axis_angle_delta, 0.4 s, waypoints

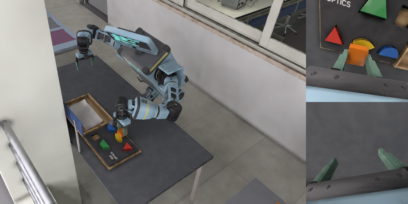R 410 -330 923, 0 1 -100, -100 0 0, 110. L 549 378 895, 0 1 -100, 2 -100 -1, 45. Base. Camera 1217 1393 2153, -51 -57 -64, -78 62 6

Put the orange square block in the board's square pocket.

right position: 0.0 0.0 0.0; rotation: 0.92 0.39 -0.02 0.1; gripper: 11.0
left position: 11.4 -11.0 -0.8; rotation: 0.10 -0.06 -0.99 1.3; gripper: 3.2
base: 0.0 0.0 0.0
